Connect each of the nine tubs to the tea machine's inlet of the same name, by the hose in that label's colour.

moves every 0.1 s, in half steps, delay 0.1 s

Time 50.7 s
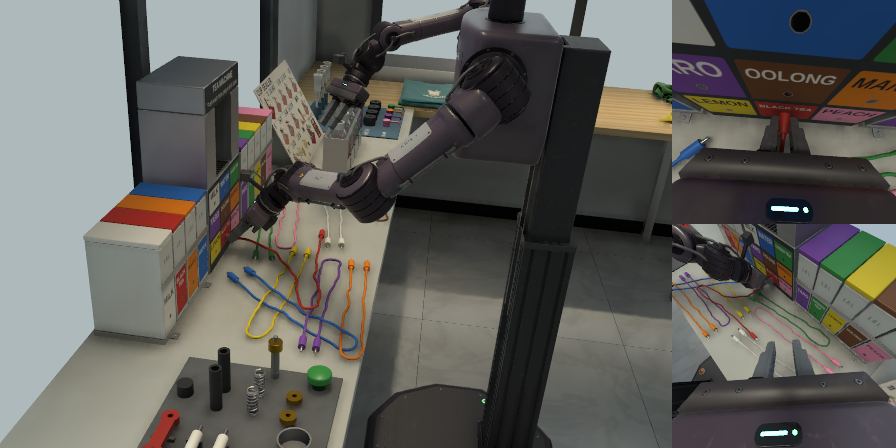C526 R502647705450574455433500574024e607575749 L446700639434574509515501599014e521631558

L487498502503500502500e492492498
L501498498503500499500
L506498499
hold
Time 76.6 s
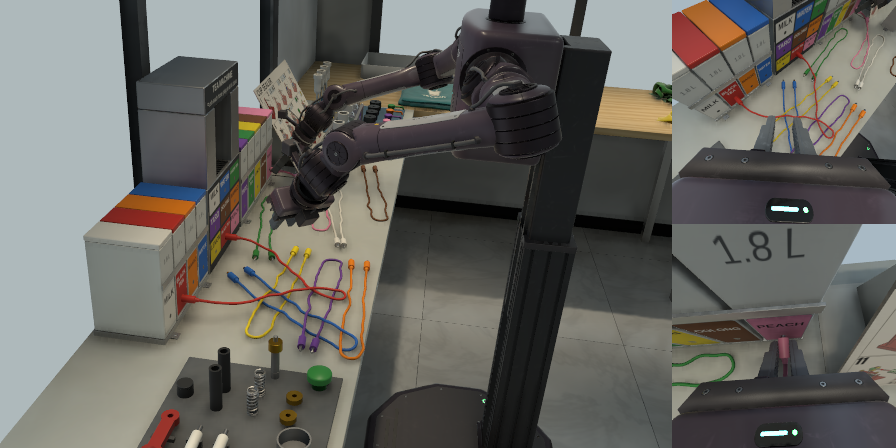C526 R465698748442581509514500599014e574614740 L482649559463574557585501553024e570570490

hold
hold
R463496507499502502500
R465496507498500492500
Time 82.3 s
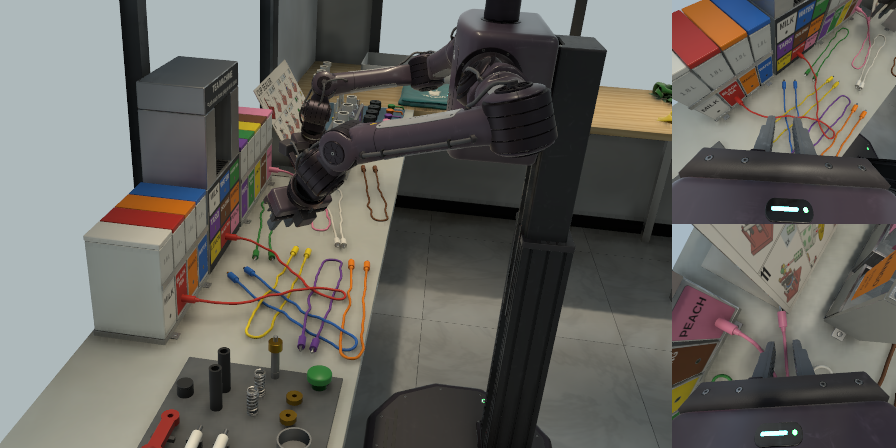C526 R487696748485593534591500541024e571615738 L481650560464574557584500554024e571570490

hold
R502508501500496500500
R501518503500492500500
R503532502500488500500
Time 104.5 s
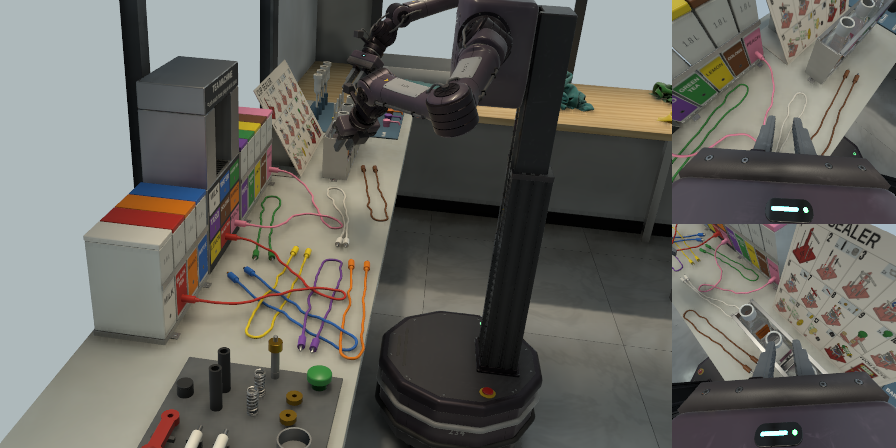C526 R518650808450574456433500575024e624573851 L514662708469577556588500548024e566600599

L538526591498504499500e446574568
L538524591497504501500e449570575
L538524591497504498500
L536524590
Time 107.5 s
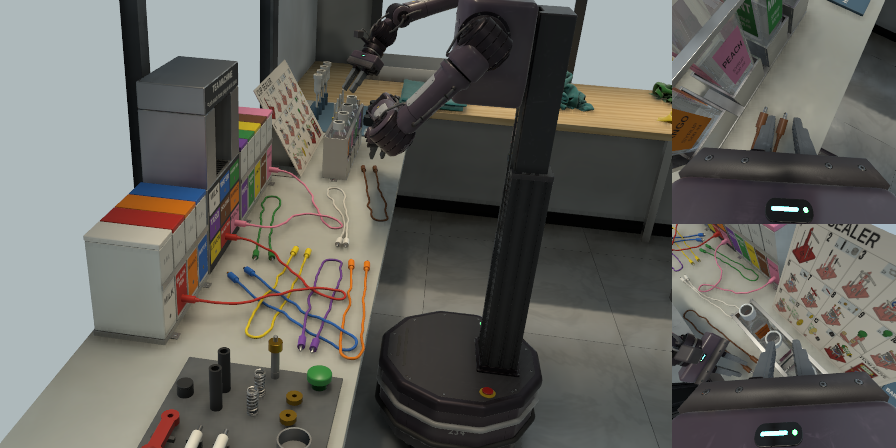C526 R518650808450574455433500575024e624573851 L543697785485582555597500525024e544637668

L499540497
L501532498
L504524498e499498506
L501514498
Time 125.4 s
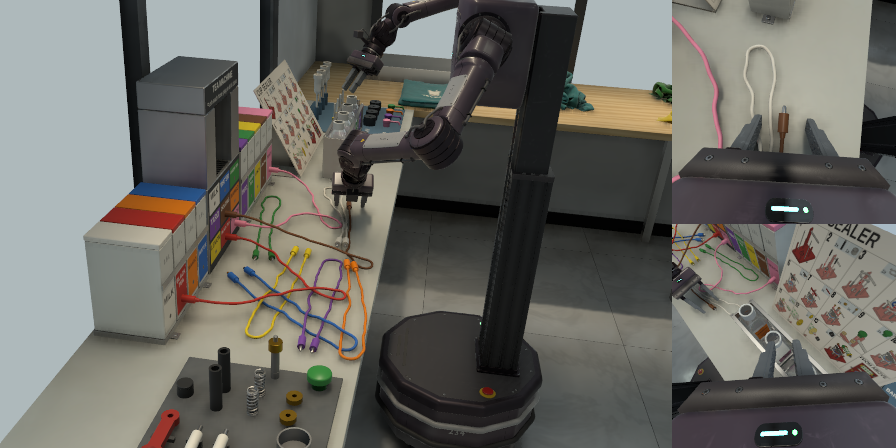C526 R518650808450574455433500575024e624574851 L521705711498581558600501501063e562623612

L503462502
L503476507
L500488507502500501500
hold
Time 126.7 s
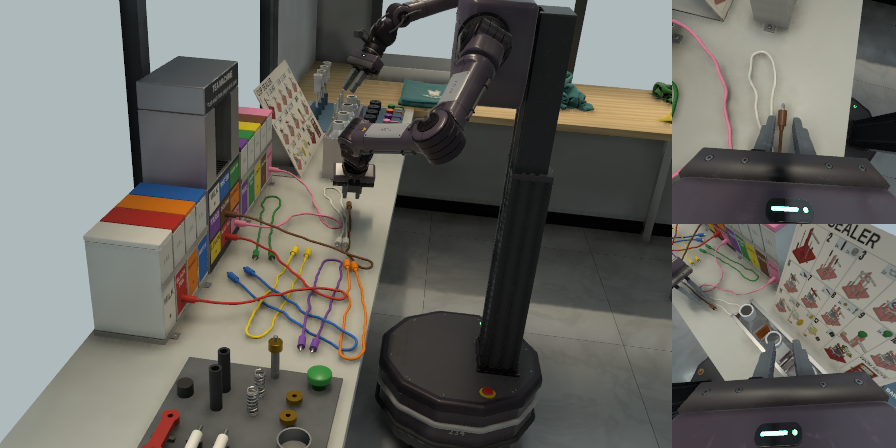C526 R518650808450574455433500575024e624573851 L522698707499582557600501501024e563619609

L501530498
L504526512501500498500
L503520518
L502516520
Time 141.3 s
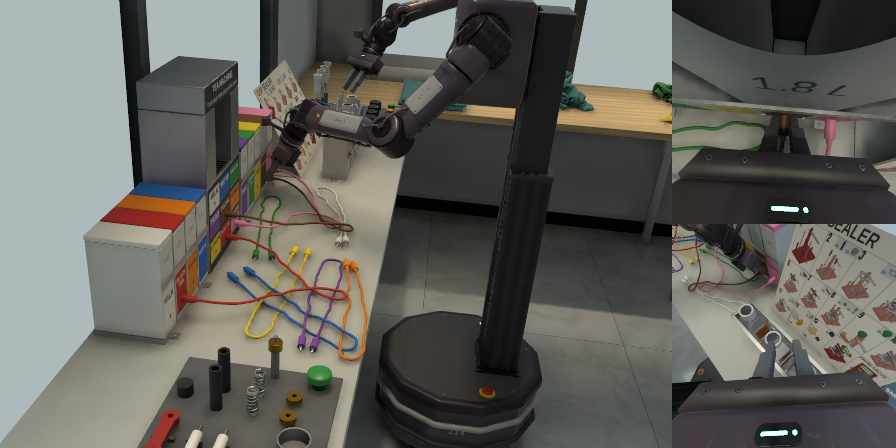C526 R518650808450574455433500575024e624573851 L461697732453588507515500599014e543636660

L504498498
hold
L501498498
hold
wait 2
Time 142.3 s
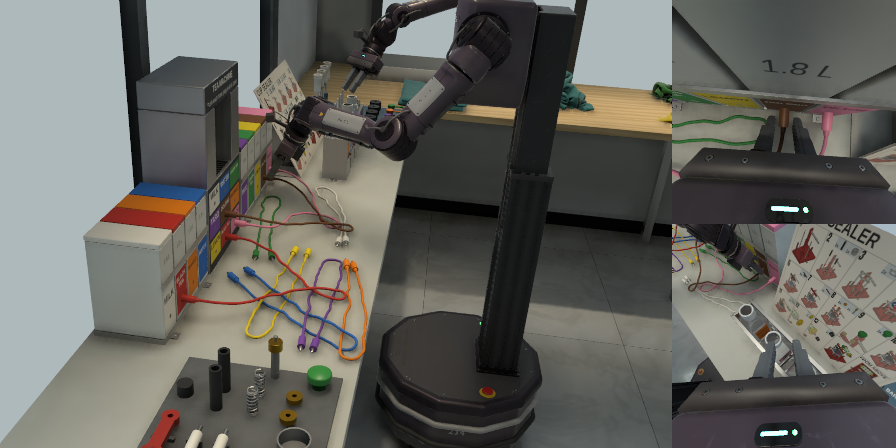C526 R518650808450574455433500575024e624573851 L465693731453588507516500599024e544637659

L568438485500518500500
L566446484499526502500
L547464482501530503500
L525484478501534503500
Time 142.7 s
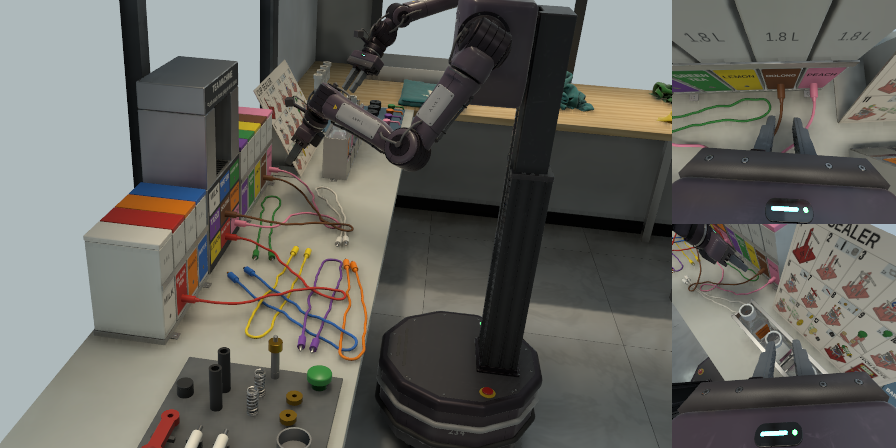C526 R518650808450574455433500575024e624573851 L479681729454588515531500595024e553643655

L510498476502534504500
L501504475502534504500
L500508474504534505500
L498508473504534505500
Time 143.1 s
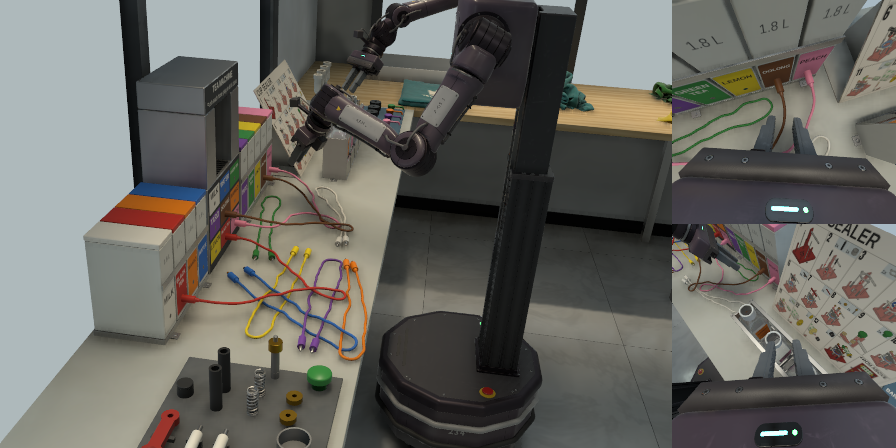C526 R518650808450574455433500575024e624573851 L480681724457586528554500584024e555642645

L499510471504534505500
L496510472506534506500
L494518475504534505500
L488528481503534502500
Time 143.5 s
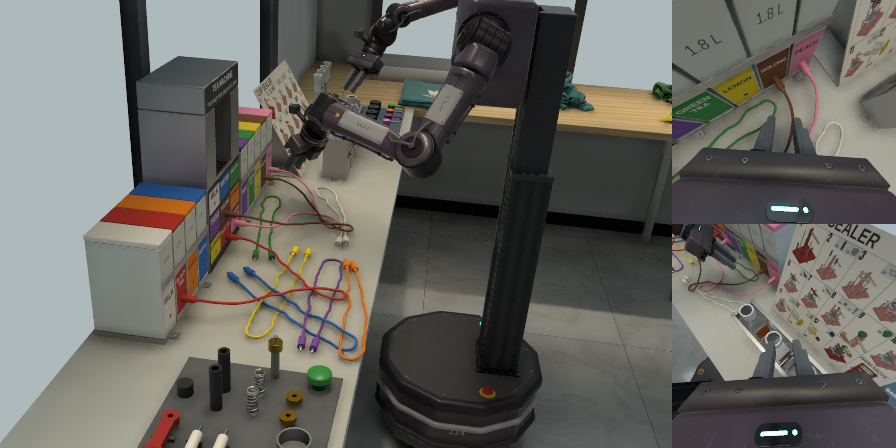C526 R518650808450574455433500575024e624573851 L479683718463583541574500567024e557638635

L479540489503534502500
L473548498502532501500
L477540502502524501500
L485526502500516500500
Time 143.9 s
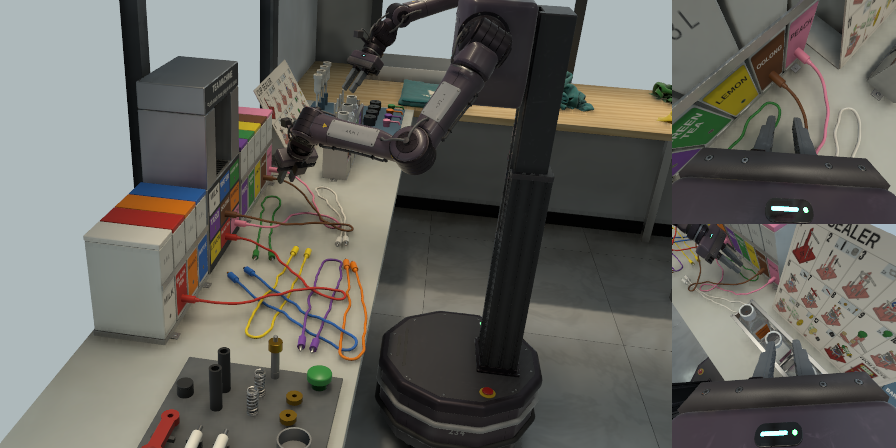C526 R518650808450574456433500575024e624573851 L474693717473582550588500547024e553636635

L494512501
hold
hold
hold
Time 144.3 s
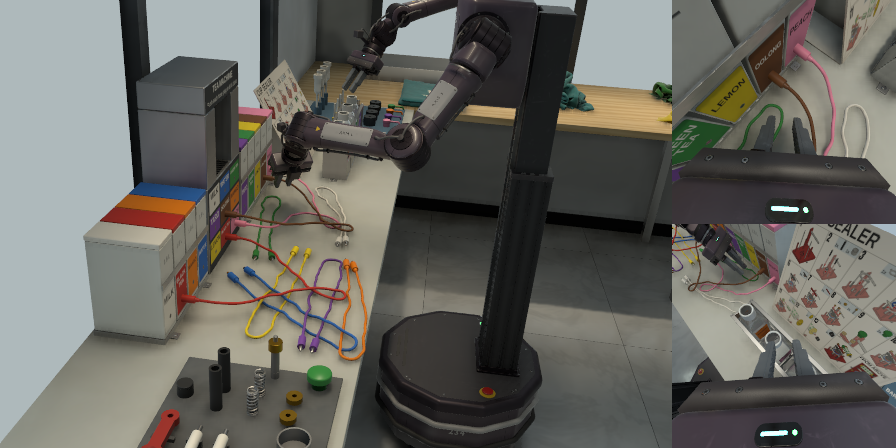C526 R518650808450574455433500575024e624573851 L473695717476582552590500543024e550635637

L500508496502500501500
L498520496
L499532494
L499540494
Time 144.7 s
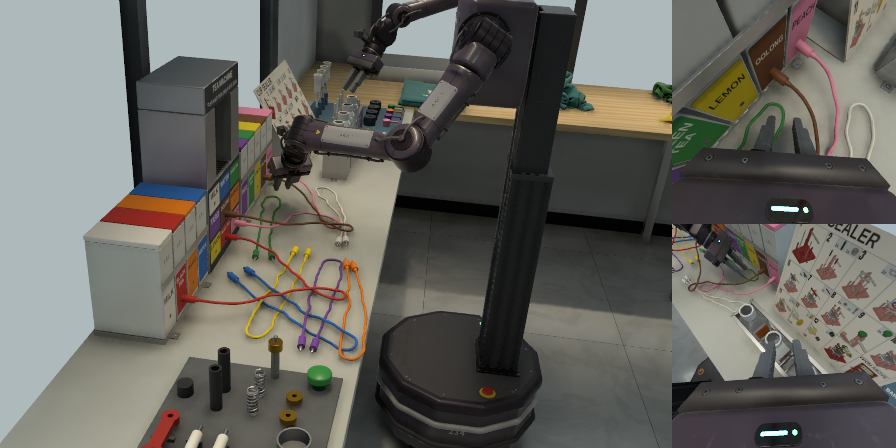C526 R518650808450574455433500575024e624573851 L472698717476582552590500543024e551635637

L499540497
L501532498
L503522499
L501512498
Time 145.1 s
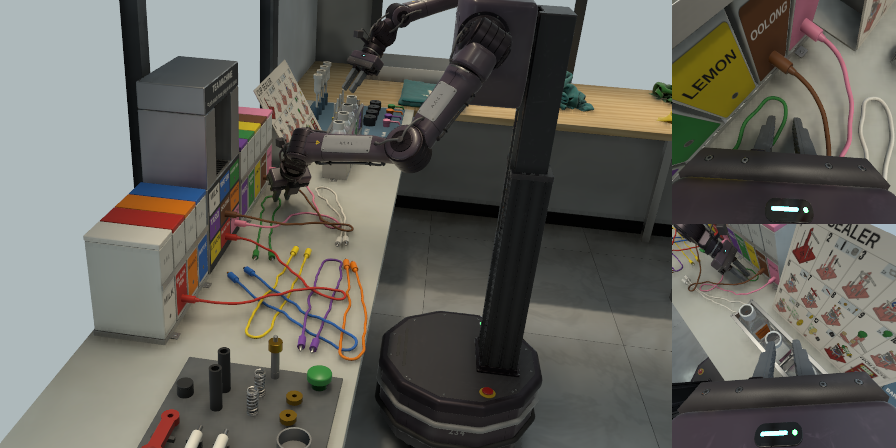C526 R518650808450574455433500575024e624573851 L472707716476582552590500543024e551637640

L501504498
hold
L502502497
hold
L502502497500500500476
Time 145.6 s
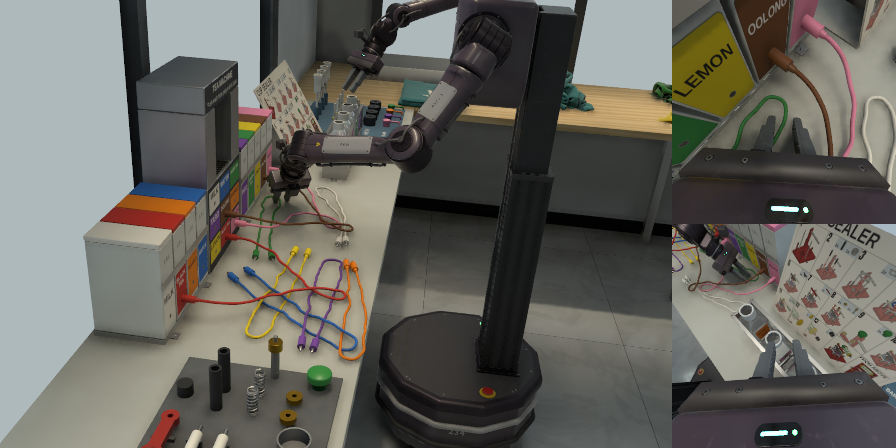C526 R518650808450574455433500575024e624573851 L472707717475582552590500543024e551637640

hold
hold
hold
hold
hold
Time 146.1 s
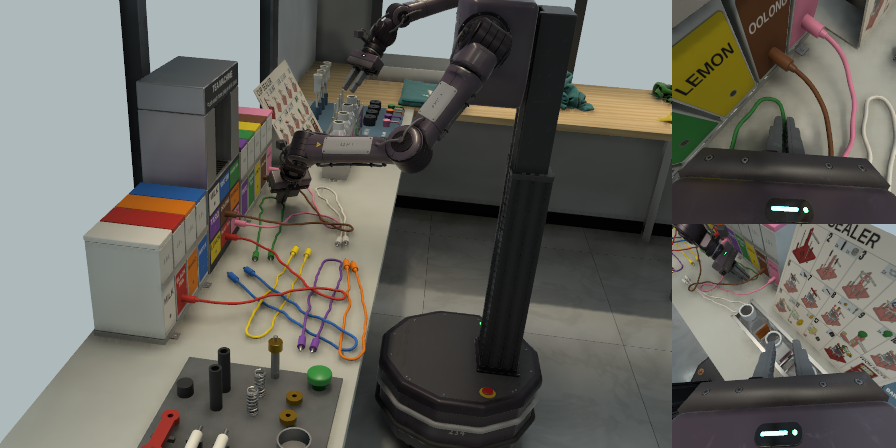C526 R518650808450574455433500575024e624573851 L472707716475582552590500543004e551637640

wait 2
L501492498
L502476497502500501500
L506446494
L518424494
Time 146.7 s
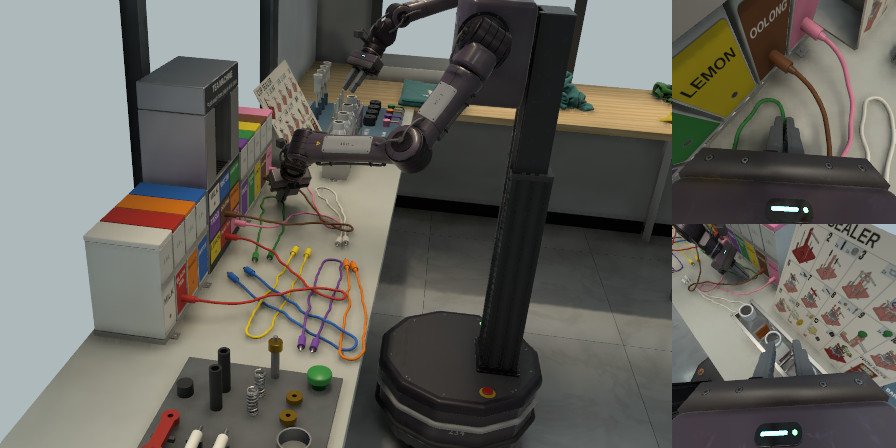C526 R518650808450574455433500575024e624573851 L472705716475581553590500543004e552637639

L527412505500504500500
L537412520500510500500
L546424543500518500500
L553438563503524499500
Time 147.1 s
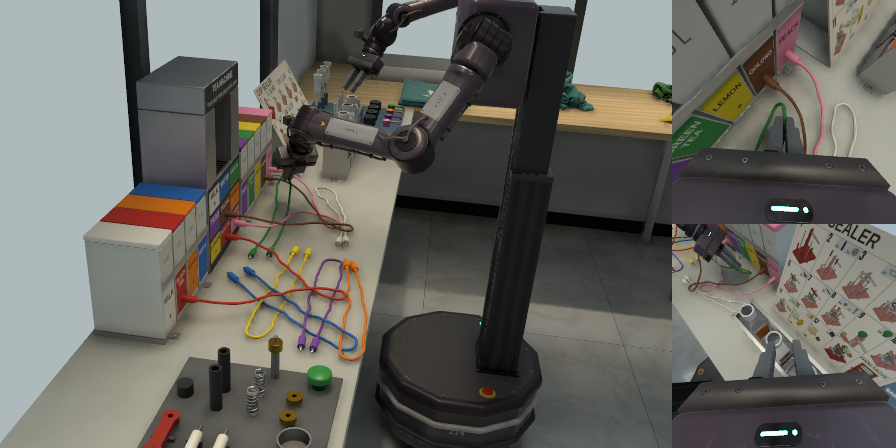C526 R518650808450574455433500575024e624573851 L477688718476581553592501540004e552635634

L557448575503526499500
L559456576503526499500
L567470574502530501500
L575488565502532501500e477492526
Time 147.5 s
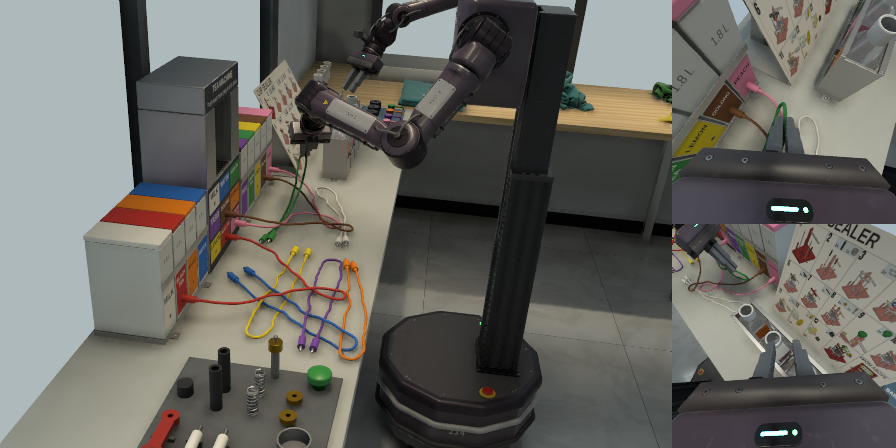C526 R518650808450574455433500575024e624573851 L489676733487580558598500522004e548634640

L580520542500532500500e488492504
L581550517500532500500e508504495
L579570502501530498500
L576576495498526499500
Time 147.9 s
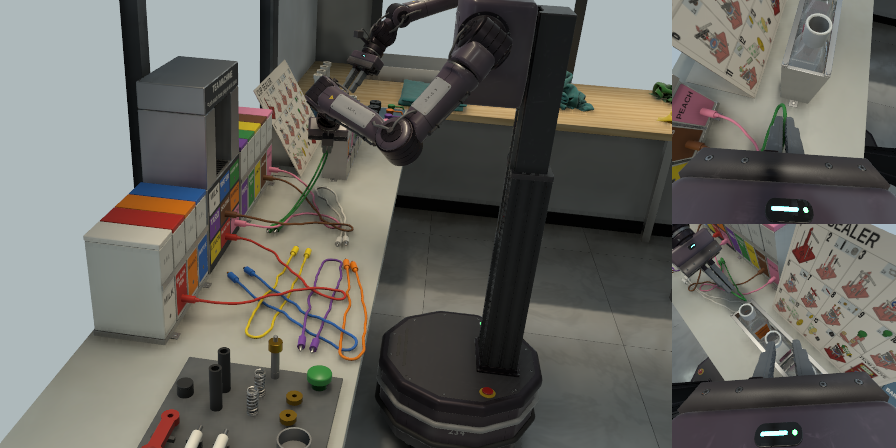C526 R518650808450574455433500575024e624573851 L506680744501581559600501497004e546634642

L572574493498524499500
L565572493500524500500
L555566494499520502500
L544558494499514502500
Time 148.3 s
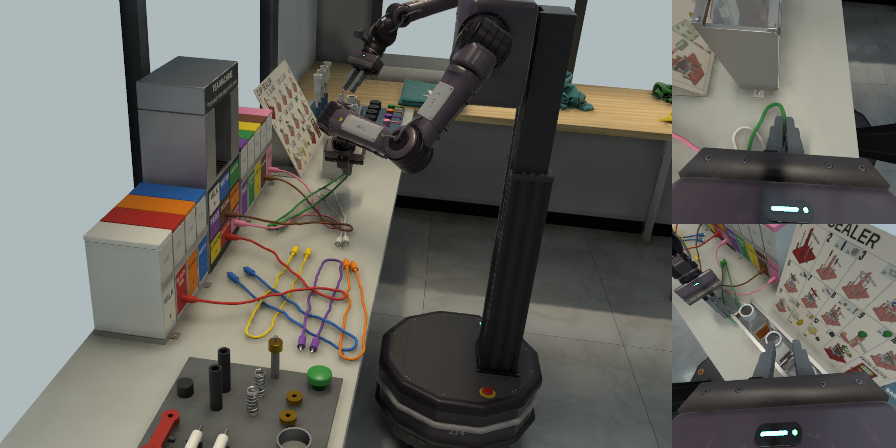C526 R518650808450574455433500575024e624573851 L521696743513581557598500478004e552638641

L524542496500508500500
L509526496
L501510498
L501502498
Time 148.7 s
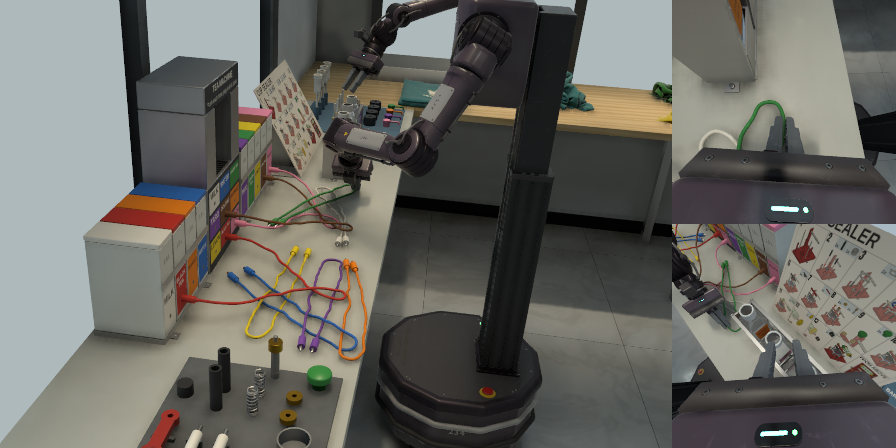C526 R518650808450574455433500575024e624573851 L527706742517581556596500471004e555640641

L501498498
hold
hold
L501498498500500500524
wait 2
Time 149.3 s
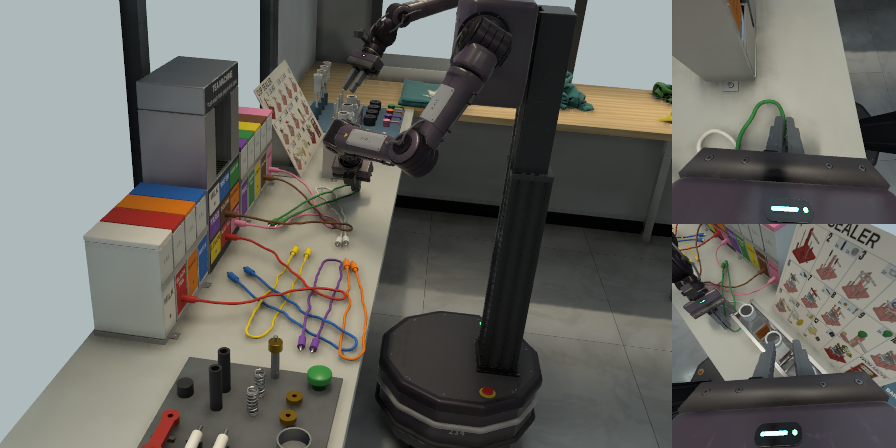C526 R518650808450574455433500575024e624573851 L527707742517581556596500471004e555640641

hold
hold
hold
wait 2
L502480497500500500496
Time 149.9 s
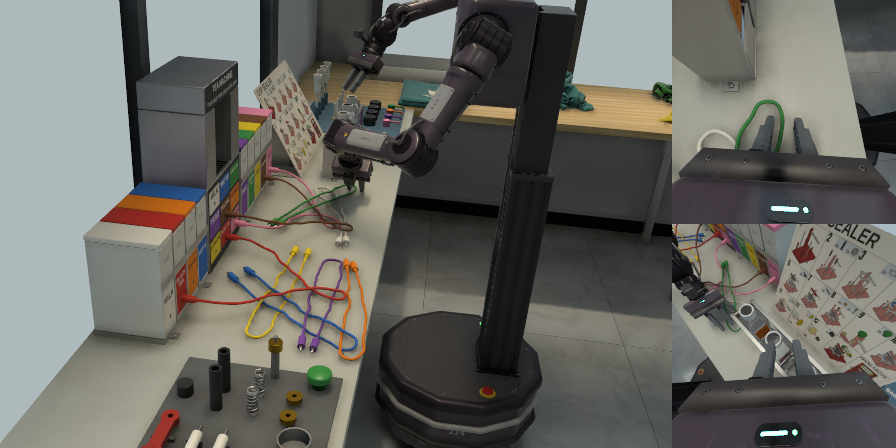C526 R518650808450574455433500575024e624573851 L527707743517581556596500471028e555640641

L500460496500498500500
L490440489500490500500
L484432481500480500500
L476450474500470500500
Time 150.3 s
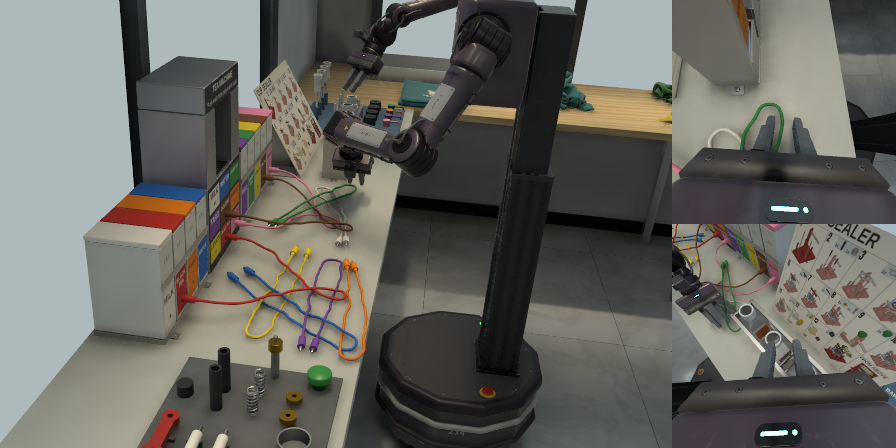C526 R518650808450574455433500575024e624573851 L526699742515581556597500474024e554638639

L474476470501466498500
L472488469502464501500
L472492469502462501500
L471496468500462500500
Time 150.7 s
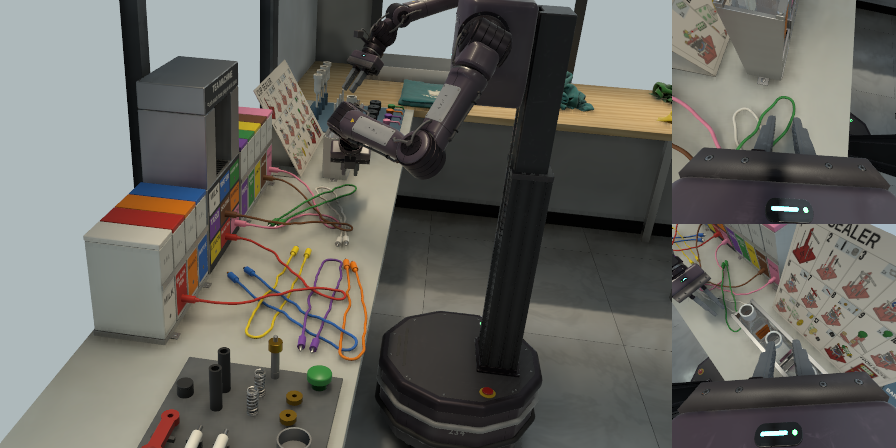C526 R518650808450574455433500575024e624573851 L520692736501581558600500499024e558637631

L471496468500464500500
L473494467500464500500
L472494466500462500500
L472494466500462500500
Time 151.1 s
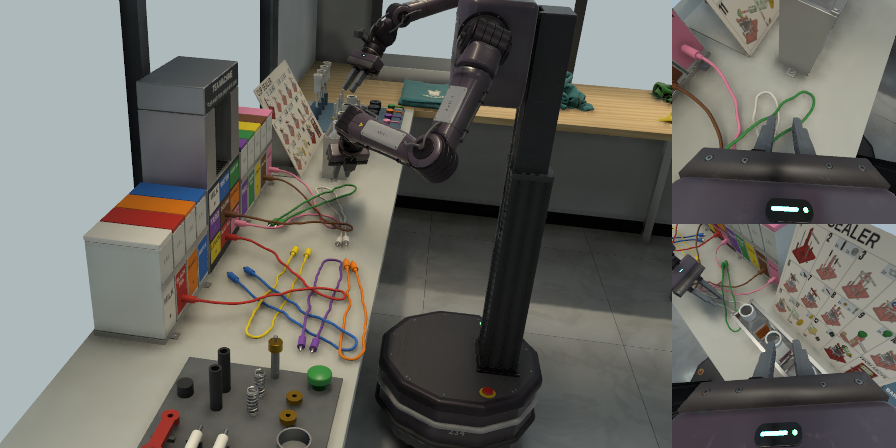C526 R518650808450574455433500575024e624573851 L514691729485581556596499527024e564637625

L472494466500464500500
L473496464499464502500
L473496464499462502500
L473494467500462500500
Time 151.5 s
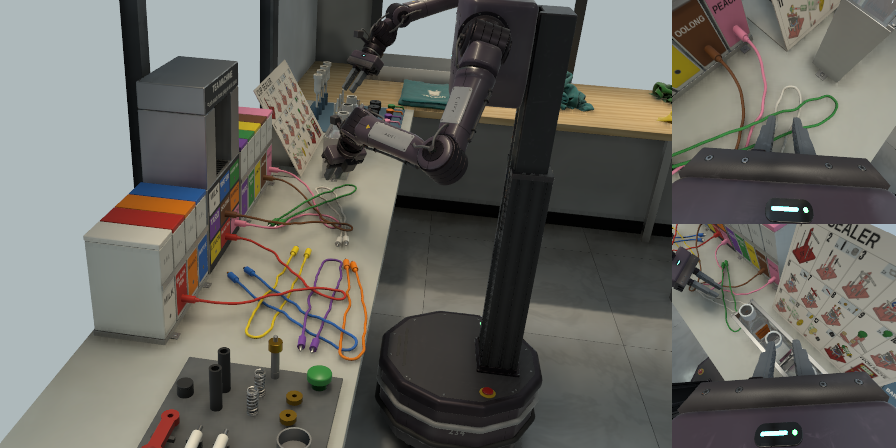C526 R518650808450574455433500575024e624573851 L507690721469582549585500553024e569636622

L473494464500464500500
L473494464502464501500
L474496463500462500500
L474494463499462502500
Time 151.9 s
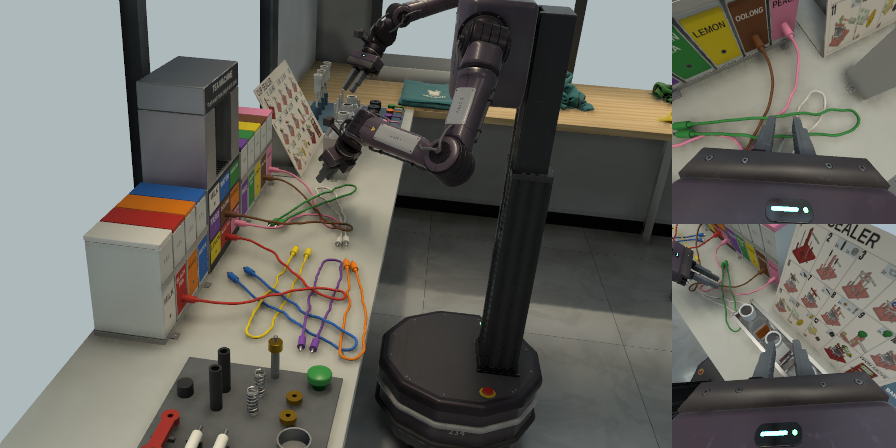C526 R518650808450574455433500575024e624573851 L501689714457581539566499575024e573636620

L474494465499464502500
L475494464500464500500
L474494463500462500500
L474496463500462500500
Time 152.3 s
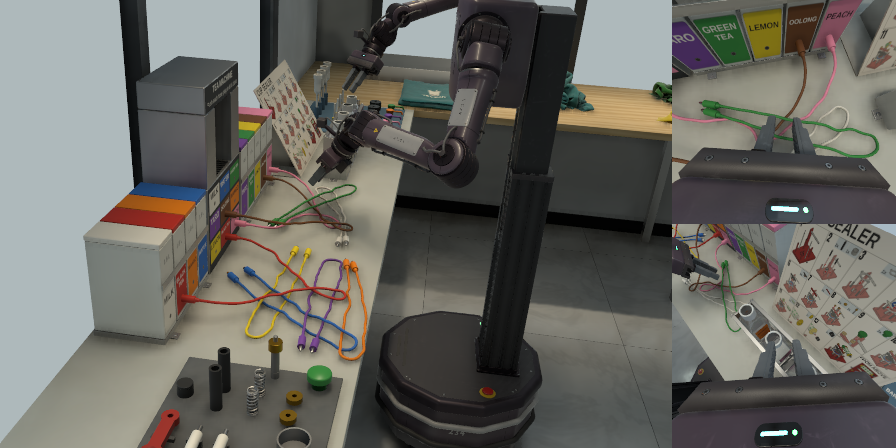C526 R518650808450574455433500575024e624573851 L495688706448582525542500591024e575637621

L475496464500464500500
L476494462500464500500
L476494462499462502500
L476494462499462502500
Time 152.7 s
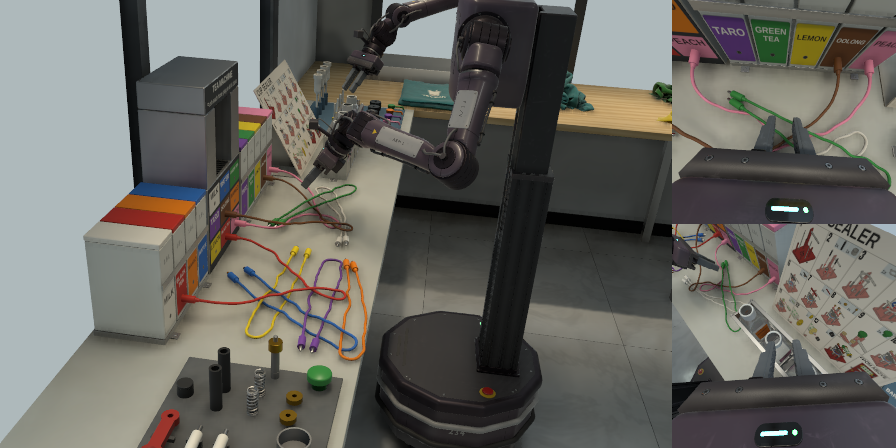C526 R518650808450574455433500575024e624573851 L489687699443582509515500599024e575639623

L478494463500464500500
L478494463500464500500
L476494462500462500500
L478494463500462500500
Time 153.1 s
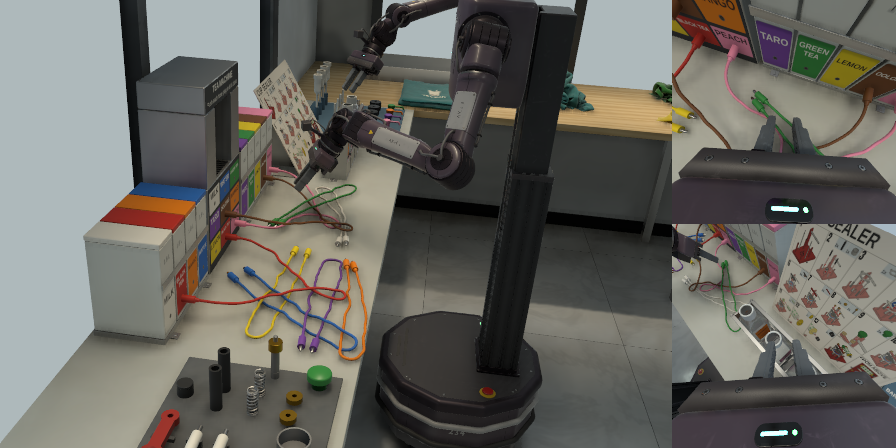C526 R518650808450574455433500575024e624573851 L483686691443582492487500599024e573641626

L480494464500462500500
L480494464500464500500
L480498464500464500500
L482504465499462502500
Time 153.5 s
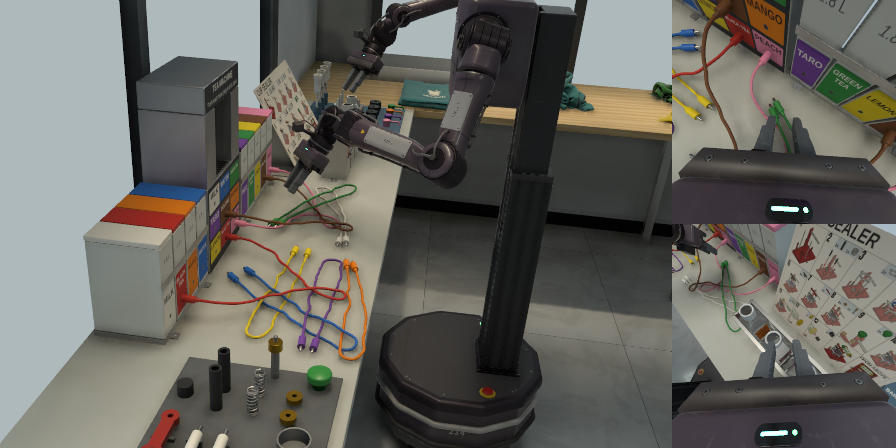C526 R518650808450574455433500575024e624573851 L478685683448582476459500591024e570642630

L487514471499462502500
L492528479500464500500
L498540485500466500500
L501540491500474500500
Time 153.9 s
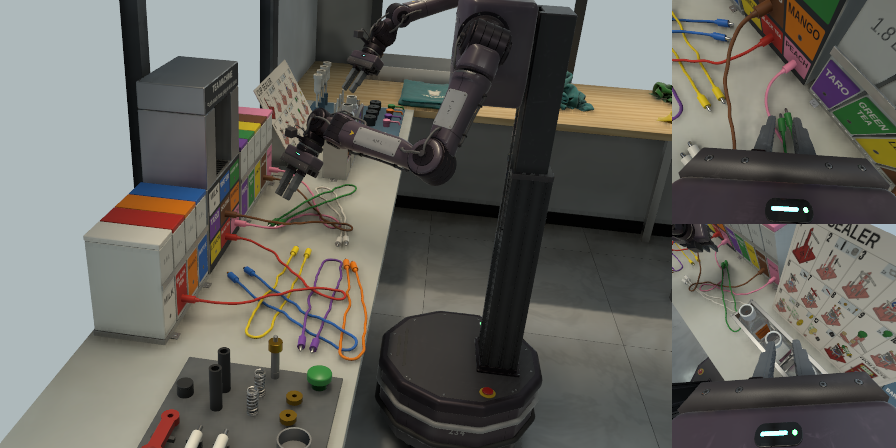C526 R518650808450574456433500575024e624573851 L475688677456582462435500576024e564642634

L502530497500484500500
L502516497500492500500
hold
L503498499502500501500
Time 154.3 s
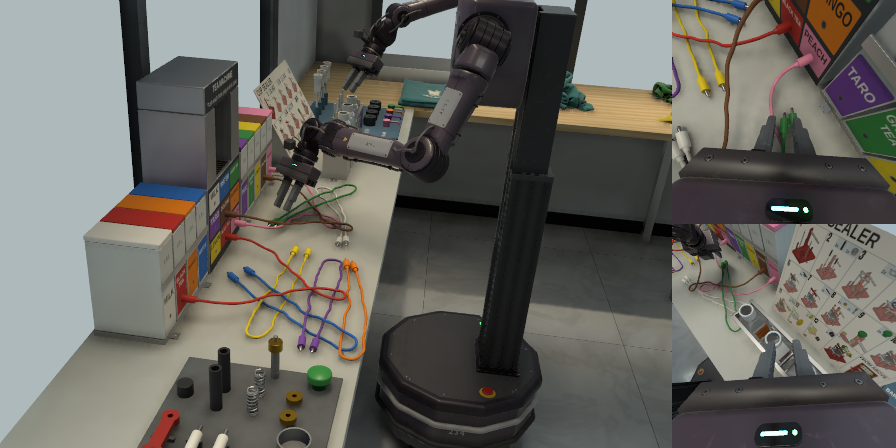C526 R518650808450574455433500575024e624573851 L475695676462582456425501566024e561642637

hold
L503500499500500500487
L507504507
L516510519502498501500
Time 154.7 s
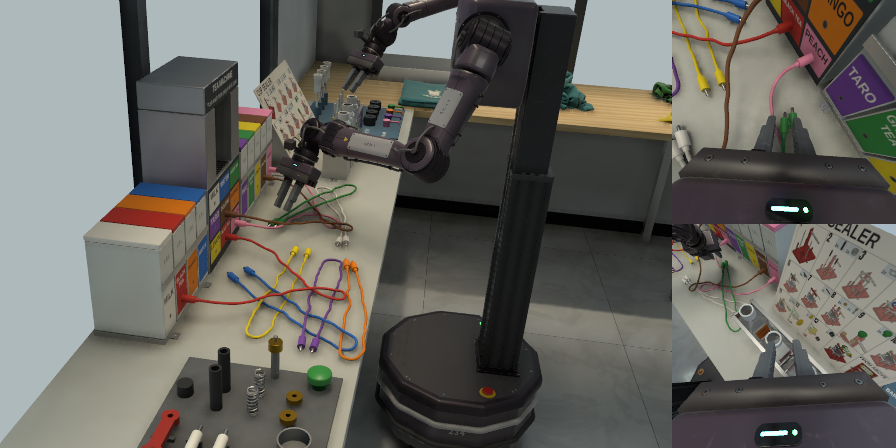C526 R518650808450574455433500575024e624573851 L475695676462582456424500565024e561642637

L527520533
L533528542500498500500
L524536529
L510540511500498500537
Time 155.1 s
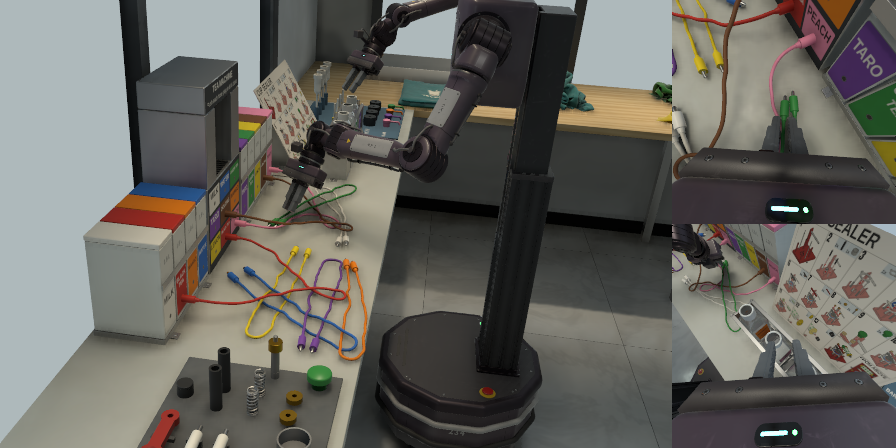C526 R518650808450574455433500575024e624573851 L480700683463582456424500564011e560642639

L503532499
L501520498
hold
L503500499
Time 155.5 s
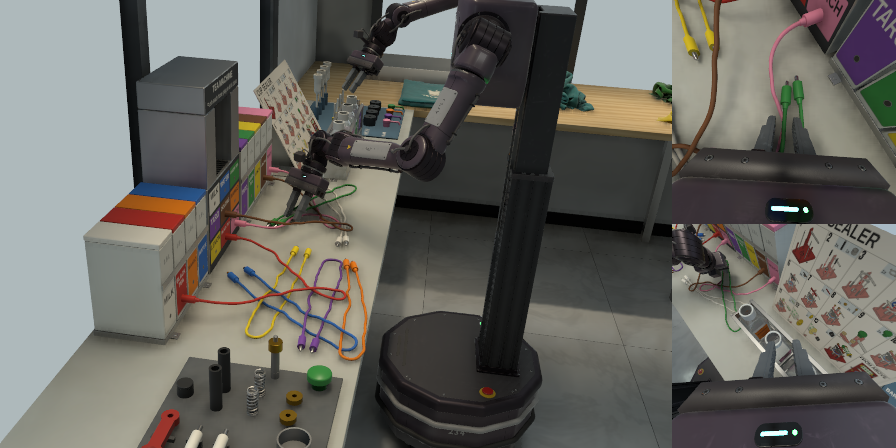C526 R518650808450574456433500575024e624573851 L481707684463582455423500564031e559643641

hold
L502500497500500500476
hold
hold
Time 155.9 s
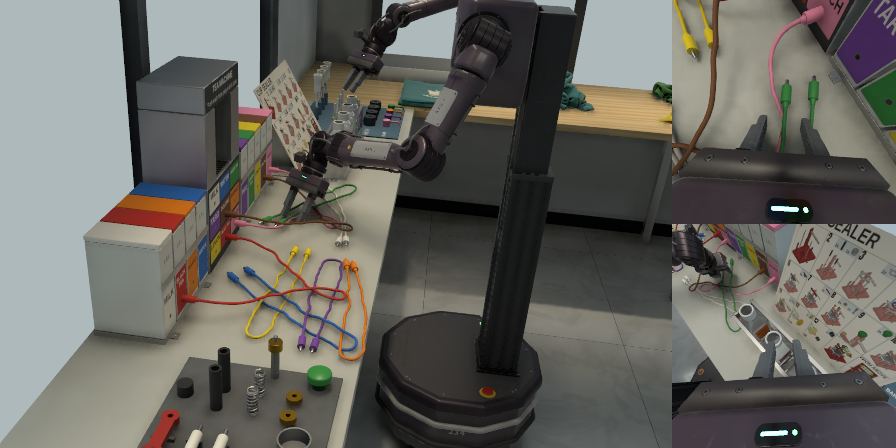C526 R518650808450574455433500575024e624573851 L481707684463582455423500564048e559643641

hold
hold
hold
hold
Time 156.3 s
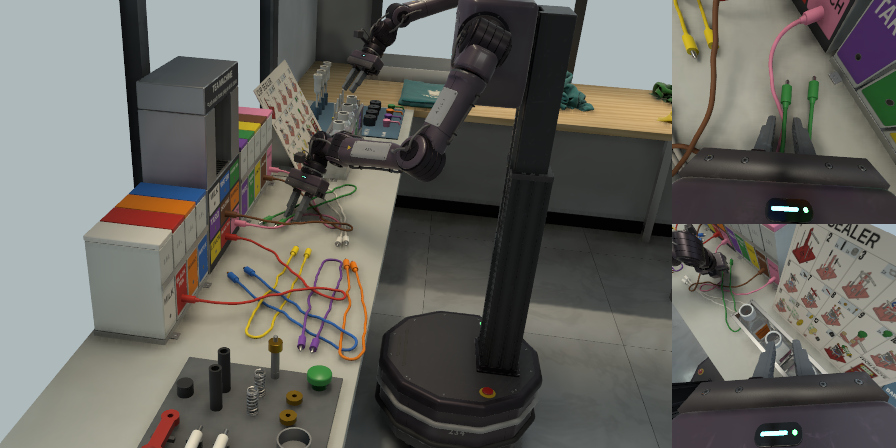C526 R518650808450574455433500575024e624573851 L481707684463582455423500564024e559643641

L495498492
L491498485
L485500479
L484500476
L482500475
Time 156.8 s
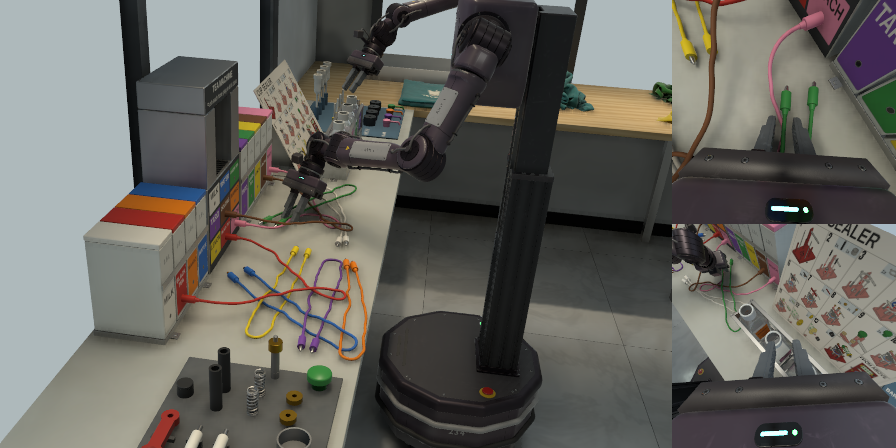C526 R518650808450574455433500575024e624573851 L479707682463582455423500564024e559643641

L482500475
L485500479
L490500482
L495500490
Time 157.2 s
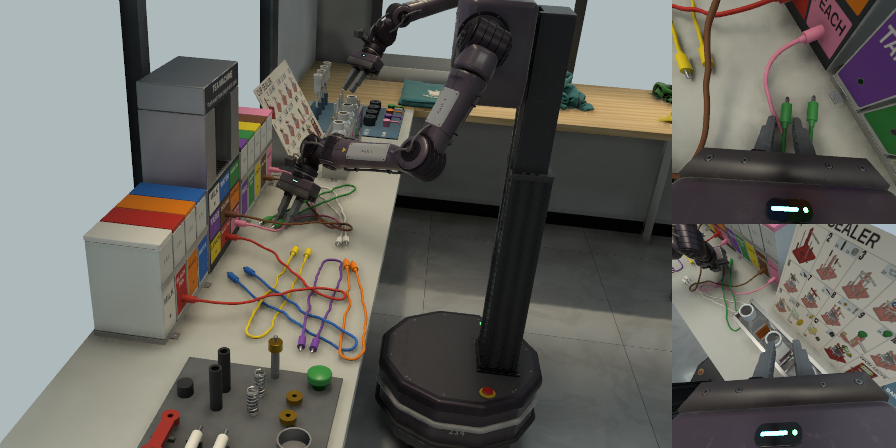C526 R518650808450574455433500575024e624573851 L475707677463582455423500564024e559642640

hold
hold
L499498497502500501476
hold
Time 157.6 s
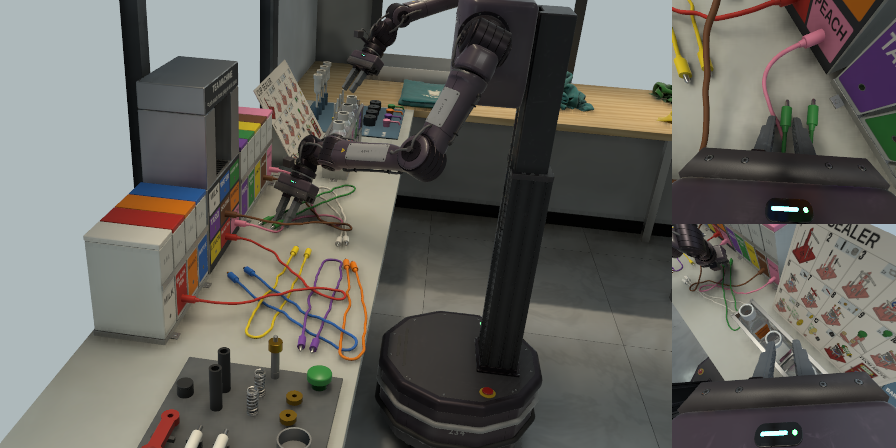C526 R518650808450574455433500575024e624573851 L474707676463582456423500564024e559642640

L501500498
hold
hold
hold
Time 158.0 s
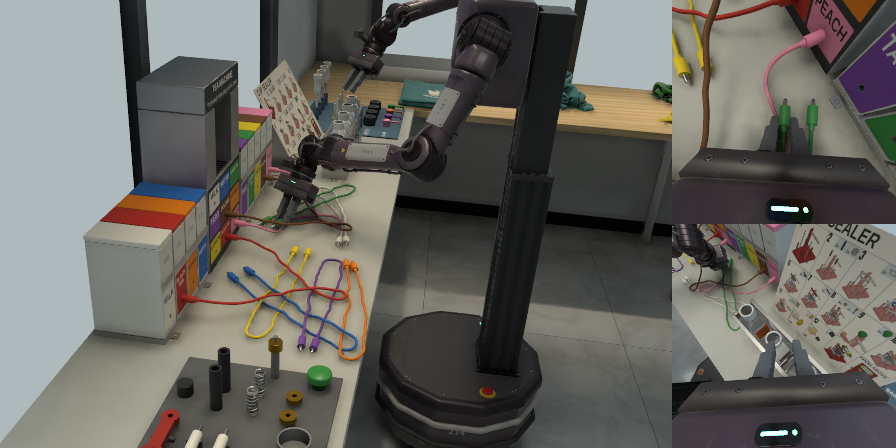C526 R518650808450574455433500575024e624573851 L474707676463582456423499564015e560642640

hold
hold
L501498498500500500510
L501498498500500500507
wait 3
